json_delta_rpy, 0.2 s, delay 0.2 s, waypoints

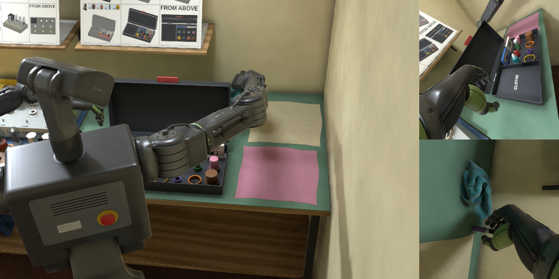R 620 -641 872, 38 -56 -74, 84 55 1, 28, tips 15 27 124, 21 69 125, 4 70 125, -12 69 122, -27 71 110. L 450 -45 991, 2 -17 -98, -19 97 -17, 55, tips 15 -12 124, 21 -82 125, 4 -82 126, -13 -82 122, -28 -85 109. Base. Camera -879 -81 1953, 75 -20 -63, -29 -96 -4

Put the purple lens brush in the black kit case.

{"right": {"position": {"x": 1.3, "y": 0.4, "z": -11.6}, "rotation": {"roll": 0.4, "pitch": 0.3, "yaw": 0.1}, "thumb": {"thumb_x": 0.3, "thumb_y": -1.8, "thumb_z": -0.1}, "index": {"index_x": 0.0, "index_y": -0.9, "index_z": 1.0}, "middle": {"middle_x": 0.0, "middle_y": -1.7, "middle_z": 0.0}, "ring": {"ring_x": 0.0, "ring_y": -0.1, "ring_z": 0.0}, "little": {"little_x": 0.2, "little_y": 0.5, "little_z": 0.0}}, "left": {"position": {"x": -0.2, "y": -0.2, "z": 0.0}, "rotation": {"roll": -0.1, "pitch": -0.1, "yaw": 0.7}, "thumb": {"thumb_x": -0.6, "thumb_y": -1.0, "thumb_z": 0.0}, "index": {"index_x": -0.8, "index_y": 0.4, "index_z": 0.0}, "middle": {"middle_x": 0.0, "middle_y": 0.6, "middle_z": 0.0}, "ring": {"ring_x": 0.0, "ring_y": -0.2, "ring_z": 0.0}, "little": {"little_x": 0.2, "little_y": 0.0, "little_z": 0.0}}}
